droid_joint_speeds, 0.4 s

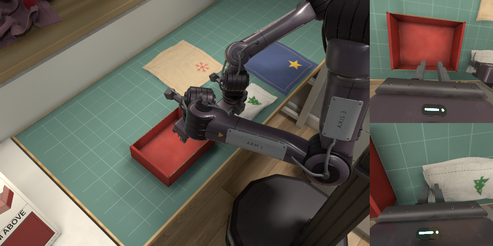R joints 38 -10 -85 44 -57 -47 -49, 354 93 18, 3 -8 -100, -3 -100 8, 15. L joints -17 8 21 105 -66 -66 -131, 365 298 118, 21 -8 -97, -1 -100 8, 30. Torso joints 921. Base. Camera -25 783 979, 39 -47 -79, -74 -67 3

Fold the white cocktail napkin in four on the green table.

[0.01, 0.05, 0.05, 0.03, -0.04, 0.09, -0.03, 0.62, 0.00, 0.00, 0.00, 0.00, 0.00, 0.00, 0.00, 0.73, 0.000, 0.000, 0.000, 0.000]
